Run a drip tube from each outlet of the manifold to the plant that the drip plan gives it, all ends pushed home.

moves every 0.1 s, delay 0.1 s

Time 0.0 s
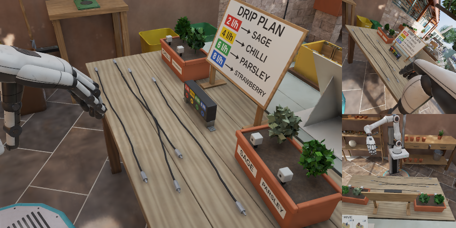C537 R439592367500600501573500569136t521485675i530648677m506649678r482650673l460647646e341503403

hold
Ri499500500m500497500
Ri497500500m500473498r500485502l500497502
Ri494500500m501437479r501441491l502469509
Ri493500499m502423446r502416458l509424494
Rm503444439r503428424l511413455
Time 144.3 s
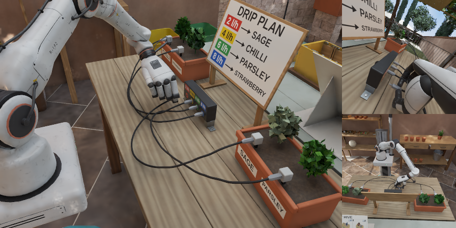C537 R501663489524596488536479409000t524550654i526579656m509564589r485561580l469559572e438551446

hold
R507497501500503500500
R513495503500506501500
R513496503500505501500
R509498502
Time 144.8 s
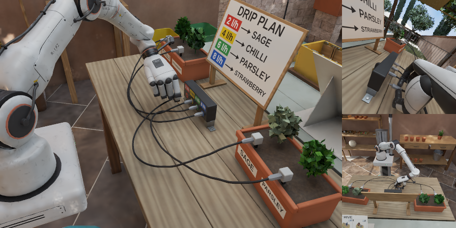C537 R504662490523596486532479408000t524550654i526579656m509564589r485561580l469559572e440553446

R507499502500500500500
R506499502
R505499501
R503499500
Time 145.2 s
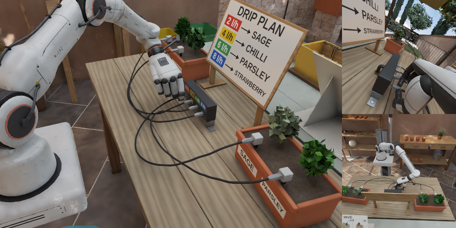C537 R508662491522597486531479407000t524550654i526579656m509564589r485561580l469559572e442557447

hold
hold
hold
R501499500t504517492i503485492m500500501l500500501
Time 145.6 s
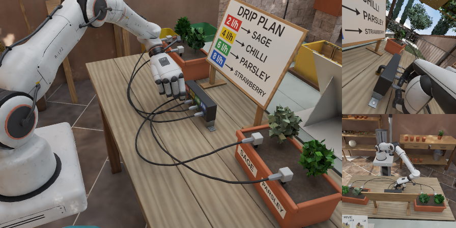C537 R508662492522597486531479407000t524550654i526579656m509564589r485561580l469559572e442557447

R503499500t505522489i504480489
Ri504479488
R502498500t504522489m500500499l501500500
R502498500
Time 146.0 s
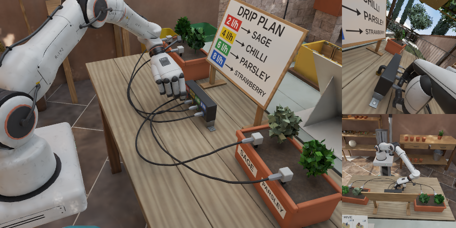C537 R509662492522597486531479407000t524551654i526579657m509564590r485561580l468559573e443558447

R503499500
R505499502498501499500
R506498503496501498500
R507498504495501498500
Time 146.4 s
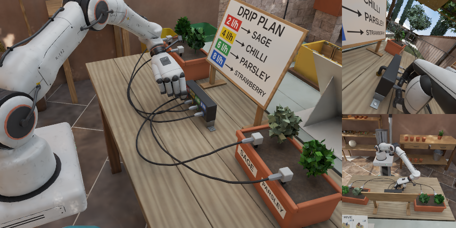C537 R510661492523596483530476408000t523552654i526579657m509564589r485561580l469559572e443562448

R508499504496501498500
R508499503496500497500t505521489i505478487
R507499500495500497500
R506498501495500497500
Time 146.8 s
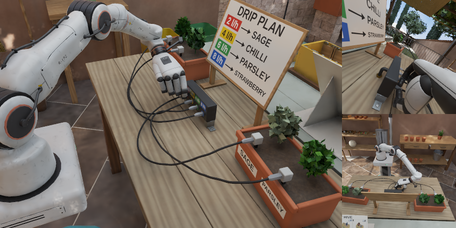C537 R511661493525594476528469409000t523552654i526579657m509564589r485561580l469559572e443569451

R506498502495499498500
R506498502497499499500
hold
hold
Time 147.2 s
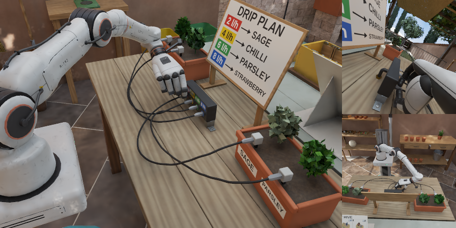C537 R511661493527592472527465411000t522552654i526580657m509564589r485561580l469559572e443573452

R501498499
R498498497
R498498497
R498498498
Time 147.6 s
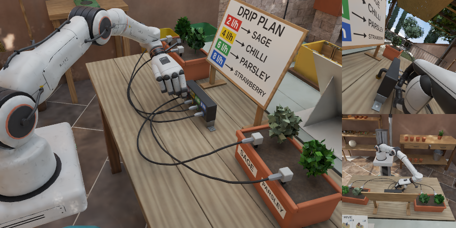C537 R511661493528592472528464411000t523552654i526579657m509564589r485561580l469559572e443572452

hold
hold
Rt502511495i503488494
Rt499500500i500499500l500500501
Rt500499500i500501500l500500501
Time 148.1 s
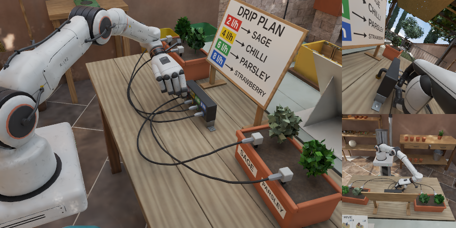C537 R511661493527592472528464411000t523551655i527579658m509564589r485561580l469559573e443572452

Rt500499500i499501500l501500500
Rt500499499i499502499l501500500
Rt500498499i500502499
Rt500491501i498510499m500499506r500499502l501498503
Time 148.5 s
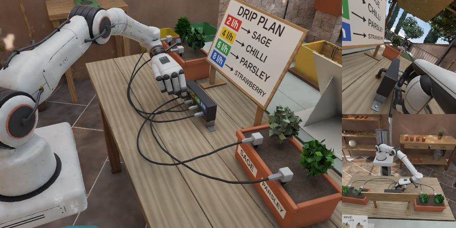C537 R511661493527592472528464411003t523549654i525582657m509564589r485561580l469559573e443572452

Rt501491500i499510499m500499508r501497509l500499505
Rt501495500i499507500m500499508r500499507l500499506
Rt501500500i500501500m500500509r500499504l501499503
Rt500502500m500500508r500500503l502497505
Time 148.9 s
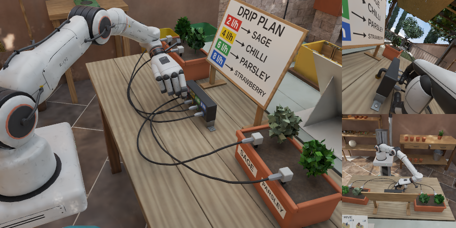C537 R511661493527592472528464411014t524541655i524591657m509562597r486559587l468558578e443572452

Rm500500506l502498505
R498495500r500500503l501498504
R496487502m500500502r500500503l500500503
R493477504r500500503
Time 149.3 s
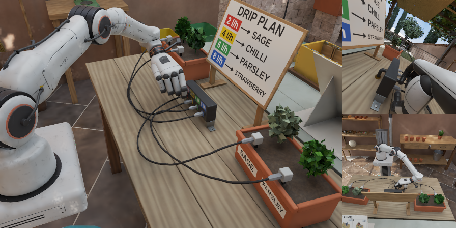C537 R510659493527592472528464411012t524543655i525591657m509562605r486558591l470555583e442570452

R492468504
R492462502r500499502
R493458499
R492456498
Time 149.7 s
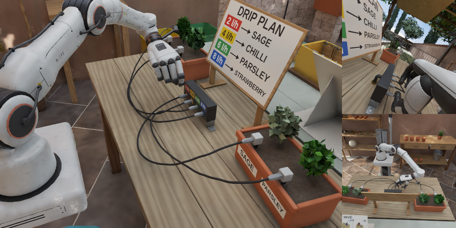C537 R507646495527592472528465411012t524543655i525591657m509562605r486558593l470555585e440564451

R490455498501501501500
R485456500504501501500
R480457501506501502500
R473460502509500503500t500494500i499505500
